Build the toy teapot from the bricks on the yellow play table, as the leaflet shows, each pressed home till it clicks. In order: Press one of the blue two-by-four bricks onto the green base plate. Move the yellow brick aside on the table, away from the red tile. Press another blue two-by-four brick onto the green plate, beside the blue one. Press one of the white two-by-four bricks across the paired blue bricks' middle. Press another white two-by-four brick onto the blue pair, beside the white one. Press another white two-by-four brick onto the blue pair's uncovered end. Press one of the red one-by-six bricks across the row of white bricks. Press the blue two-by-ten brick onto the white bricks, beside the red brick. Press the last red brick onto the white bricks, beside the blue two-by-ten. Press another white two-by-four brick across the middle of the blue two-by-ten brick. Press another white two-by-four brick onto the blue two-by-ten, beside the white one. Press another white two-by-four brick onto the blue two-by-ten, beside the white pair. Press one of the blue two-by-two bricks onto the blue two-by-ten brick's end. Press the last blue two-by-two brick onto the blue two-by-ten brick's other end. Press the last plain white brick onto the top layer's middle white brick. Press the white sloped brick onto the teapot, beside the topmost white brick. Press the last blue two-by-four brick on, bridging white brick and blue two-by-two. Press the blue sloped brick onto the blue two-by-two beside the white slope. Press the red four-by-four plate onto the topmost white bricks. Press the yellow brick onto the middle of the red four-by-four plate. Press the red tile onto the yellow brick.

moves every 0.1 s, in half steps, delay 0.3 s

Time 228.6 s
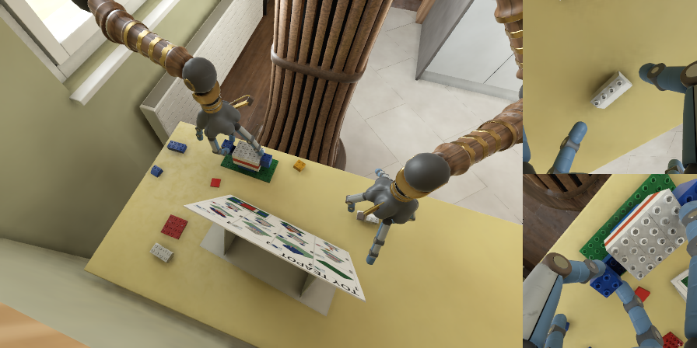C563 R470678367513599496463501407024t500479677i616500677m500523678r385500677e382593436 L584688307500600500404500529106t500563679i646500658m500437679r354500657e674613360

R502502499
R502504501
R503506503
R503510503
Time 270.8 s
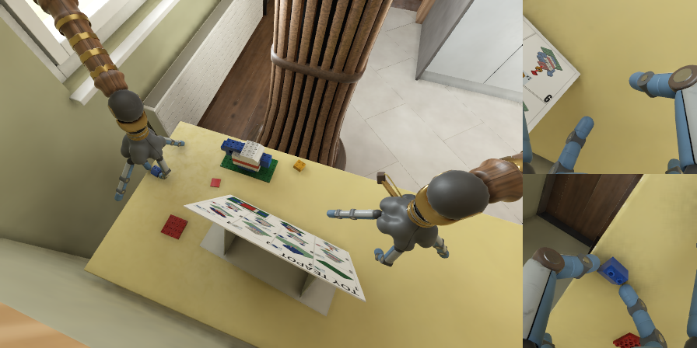C563 R404695350491598485585500447040t500470679i643500660m500531679r354500658e372560433 L579668287500600501537500593075t500547679i645500659m500452678r354500658e673570323

R501488502t500522485i496500503m500466477r507500506
R504472499498502501500t500527482i493500506m500461472r508500506
R517454495498506501500t500527482i493500505r508500506
R532442489500512500500t500528482i495500503m501461472r508500506
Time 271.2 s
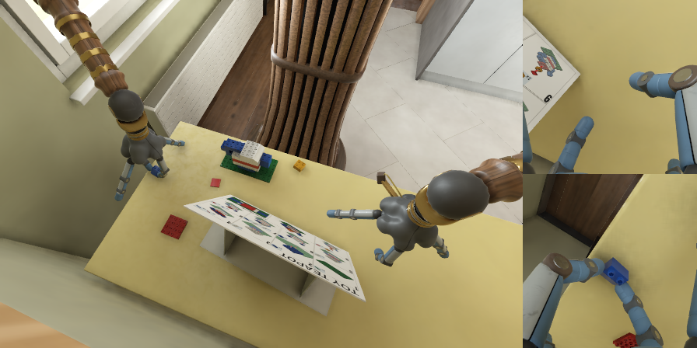C563 R404695350491598485585500447027t500477679i643500660m500523678r355500659e372560433 L579669287500600501537499593075t500547679i645500659m500452678r354500658e673571323

R551438484500520500500t500527482i496500503r508500505e501486473
R567438479500530500500i493500504r508500505
R574440475500534500500i492500505r508500505
R574442475500534500500i496500502m500461472r508500505
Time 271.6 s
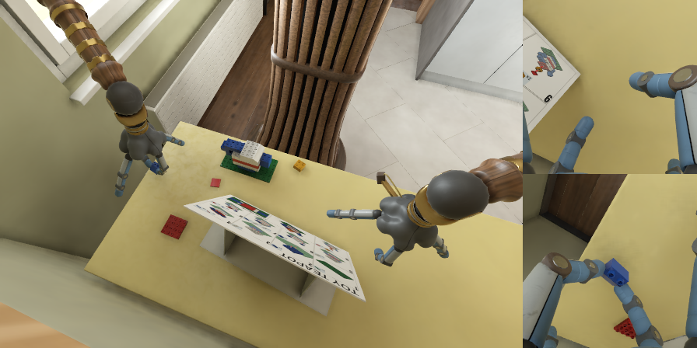C563 R407686349490598485582500443024t500478677i632500668m499522678r365500666e371556433 L579668287500600501537499593075t500547679i645500659m500452678r354500658e673571323

R574442475502534499500i496500502r509500505
R577444477502536499500i496500502r508500504e516512429
R581448479501536502500
R585454485501534502500i495500502r505500502
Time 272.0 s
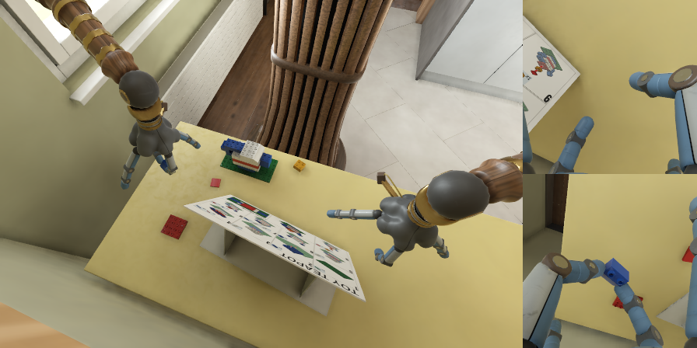C563 R423672344487598487566499425024t500478677i625500673m500523678r374500672e372558425 L579669286500600501537499593075t500547679i645500659m500452678r354500658e673571323

R589464492500534500500
R593472497500536500500e534538422
R594484503500534500500i496500502e540540420
R596494511502534499500e546550425
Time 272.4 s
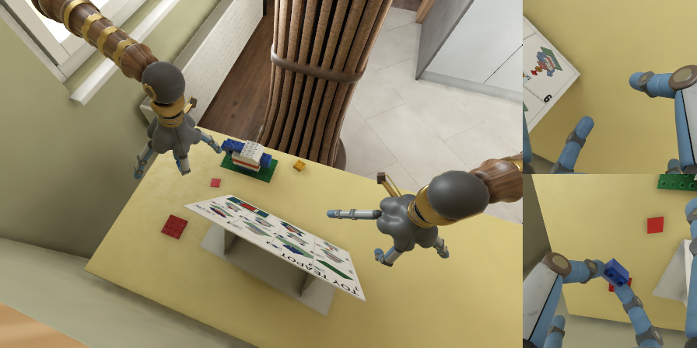C563 R440661339483598492543500410024t500478677i621500675m500523678r382500676e376561410 L579669286500600501537499593075t500547679i645500659m500452678r354500658e673571323

R594504517502534499500e551554430
R593512520500534500500
R590520525500534500500
R589522529500534500500e556542441
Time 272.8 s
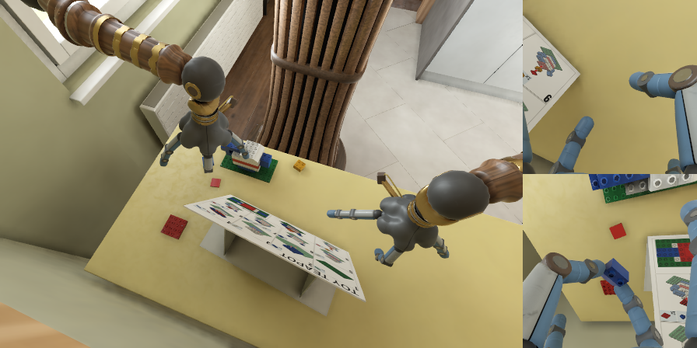C563 R461657340482598497517500401024t500478677i617500677m499523678r384500677e385571394 L579669286500600501537499593075t500547679i645500659m500452678r354500658e673571323

R587524530499534498500e557522436
R587524528499534498500e561528444
R585522528500530500500e561518442
R576520527500524500500e558516448
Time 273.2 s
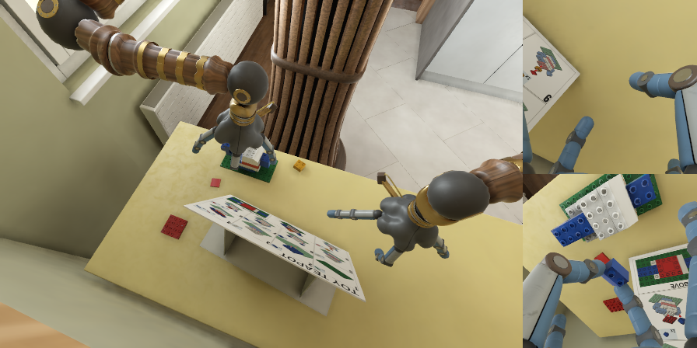C563 R481661345481598502490500400024t500478677i615500677m499523678r384500677e397583380 L579669286500600501537499593075t500547679i645500659m500452678r354500658e673571323

R557516519499516498500e544522471
R539510514
R519504509499502498500
hold
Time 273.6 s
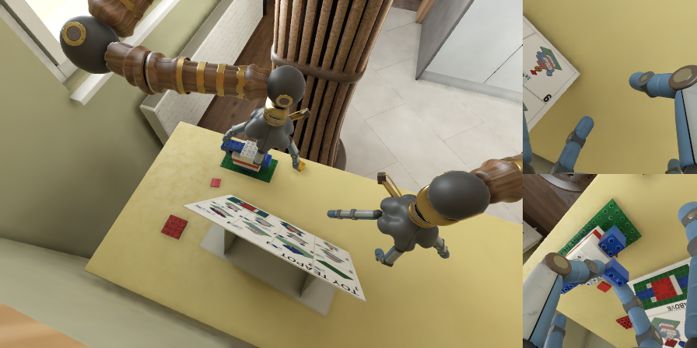C563 R500666351481598506467500405024t500478677i615500677m499523678r384500677e411588367 L579669286500600501537499593075t500547679i645500659m500452678r354500658e673571323

hold
hold
R498514501499498496500
R496526501
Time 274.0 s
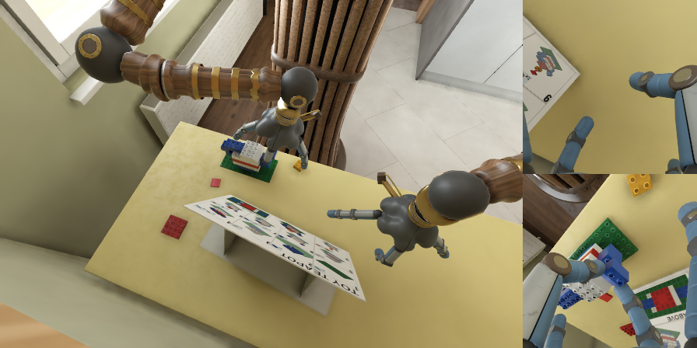C563 R505667352482598507464500407024t500478677i615500677m499523678r384500677e416591365 L579669286500600501537499593075t500547679i645500659m500452678r354500658e673570323

R495526504499500498500
R499520502
R501512502
R499504502
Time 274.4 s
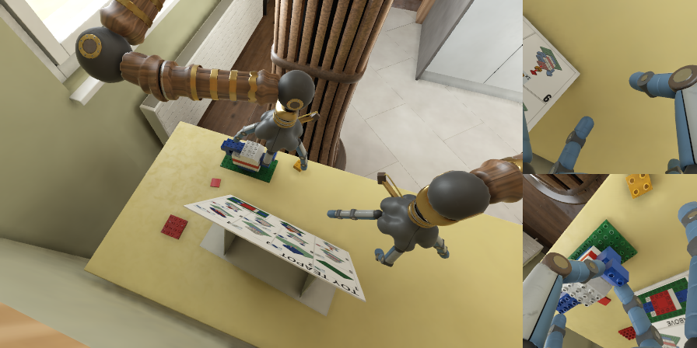C563 R505671352484598506465500406024t500478677i615500677m499523678r384500677e415592367 L579669286500600501537499593075t500547679i645500659m500452678r354500658e673571323

R496502501
hold
R500500500
R502500501
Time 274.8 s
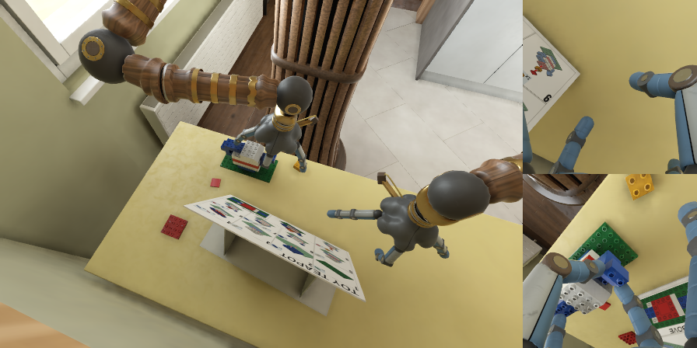C563 R505674352484599506465500406024t500478677i615500677m499523678r384500677e415593368 L579669286500600501537499593075t500547679i645500659m500452678r354500658e673571323

R503500503
R502500506
R498500507
R495500505
